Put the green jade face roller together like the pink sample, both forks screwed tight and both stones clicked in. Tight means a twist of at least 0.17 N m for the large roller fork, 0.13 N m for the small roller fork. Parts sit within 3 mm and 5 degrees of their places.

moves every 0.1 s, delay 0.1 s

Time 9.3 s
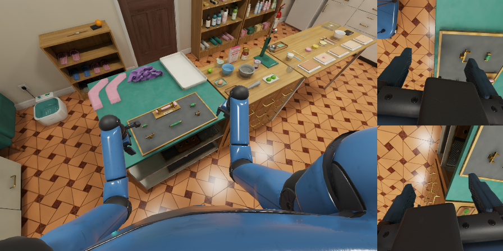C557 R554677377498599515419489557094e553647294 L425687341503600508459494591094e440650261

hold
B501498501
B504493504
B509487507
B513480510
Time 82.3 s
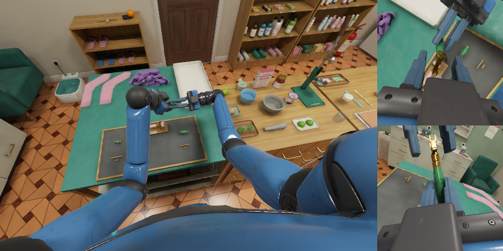C557 R481645376403500477481445581017e546636311 L478634368526577558556537426045e453643276

L500499500485458468500
L500499499486458468500
L500500499486459469500
L500500500489468476500
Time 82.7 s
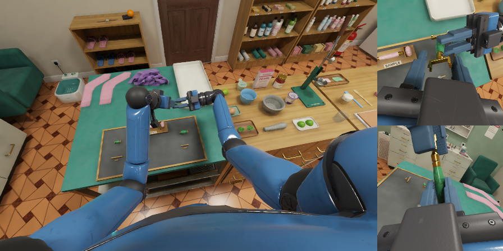C557 R481645376403500477481445581017e546636311 L478634368526577558597480484045e453643276

L500499500493479484478
L500499499497490492500
hold
L500500500
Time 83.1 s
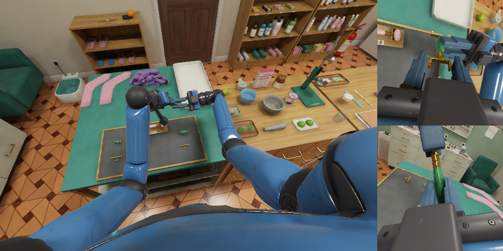C557 R481645376403500477481445581017e546636311 L478634368526577558591460512045e453643276

L500500500500500500500
hold
hold
hold
L500500500506518514500
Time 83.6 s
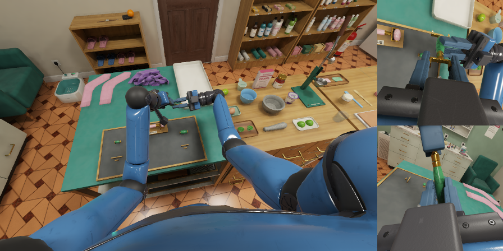C557 R481645376403500477481445581017e546636311 L478634368526577558591460512035e453643276

L500500500512536528500
L501500500514542532500
L501500500515542532500
L500500500515542532500
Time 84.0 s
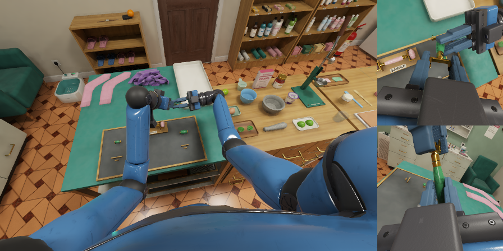C557 R481645376403500477481445581017e546636311 L478634368526577558592499460035e453643276

L500500499515543532500
L500500500514543532500
L501500500514542532500
L501500500515542532500
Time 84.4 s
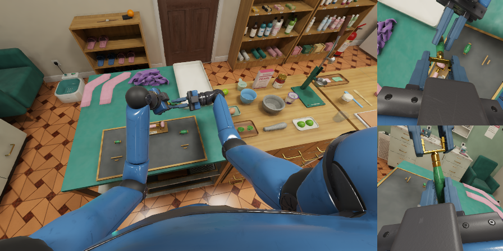C557 R481645376403500477481445581017e546636311 L478634369526577558537547420035e453643276

L501500499515543532500
L501500499514543532500
L501500499514543532500
L501500499514543532500
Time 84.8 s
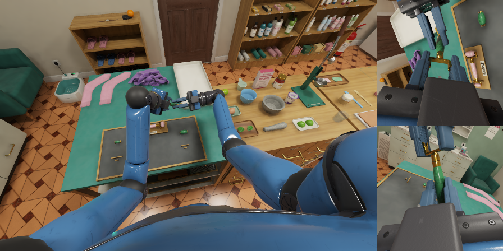C557 R481645376403500477480445581017e546636311 L478634369526577558458563435035e453643276

L501500499514541531500
L500500499511532524500
L500500499507521515510
L500500499503511508500
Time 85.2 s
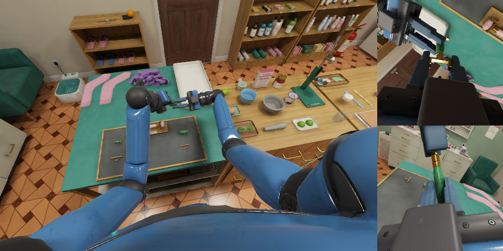C557 R481645376403500476480445581017e546636311 L478634369526577559412544482035e453643276

hold
hold
L500500500499497497500
L500500500494481486500
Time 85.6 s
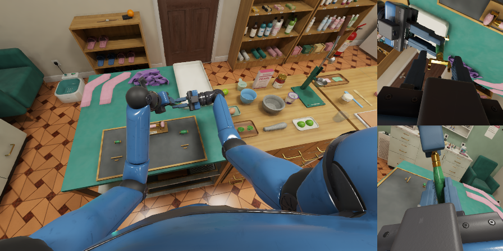C557 R481645376403500477481445581017e546636311 L478634368526577558409540487045e453643276

L500499500488465474500
L500499500486459469500
L500500500486458468500
L500500499485458468500
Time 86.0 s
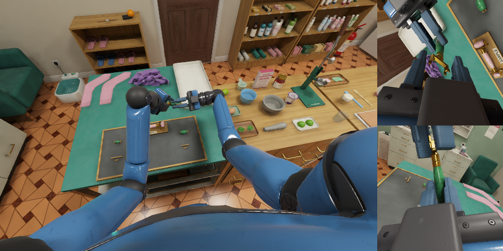C557 R481645376403500477481445581017e546636311 L478635369526577558450562440045e453643276

L500499499485458468500
L500499500485457468500
L500499500486457468500
L500500499486458468500
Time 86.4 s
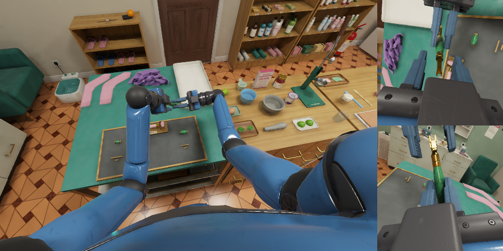C557 R481645376403500477481445581017e546636311 L478634369526577558529551419045e453643276

L500500499485458468500
L500499500485457468500
L500499500486457468500
L500500500486458467500
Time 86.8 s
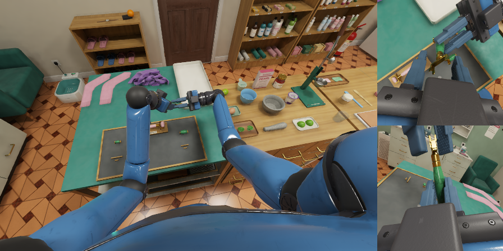C557 R481645376403500477481445581017e546636311 L478634369526577558588506453045e454643276

L500500499486460469500
L500500499489469476500
L501499500493479484479
L500499500496489492500
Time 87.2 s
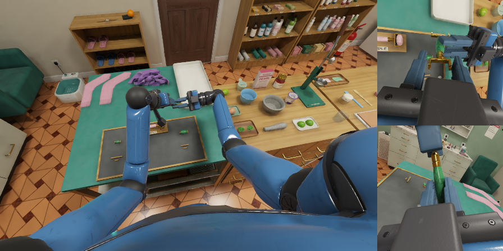C557 R481645376403500477481445581017e546636311 L478635368526577558593463506045e453643276

hold
hold
hold
L500500499
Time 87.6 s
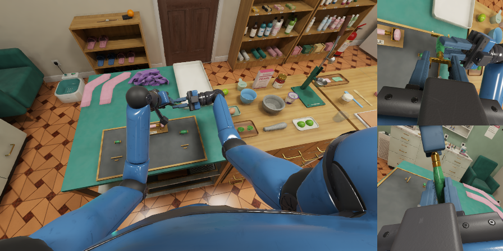C557 R481645376403500477481445581017e546636311 L478634369526577558591460513035e453643276

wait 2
L500500500506518514500
L500500500513537527500
L500500500515542532500
L500499499515542532500
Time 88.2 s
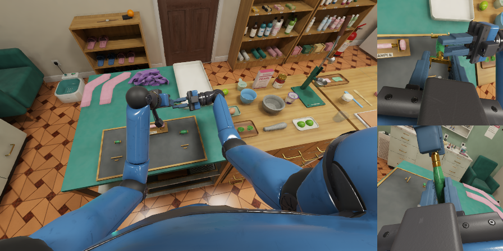C557 R481645376403500477481445581017e546636311 L478635369526577558596479483035e453643276

L501499499514542532500
L501500500514542532500
L501500500515543532500
L500500499515543532500
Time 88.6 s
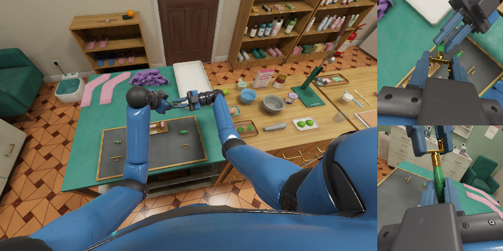C557 R481645376403500477481445581017e546636311 L478634369526577558571526434035e454643276

L500500499515543532500
L500500499514543532500
L501500499514542532500
L501500499514543532500
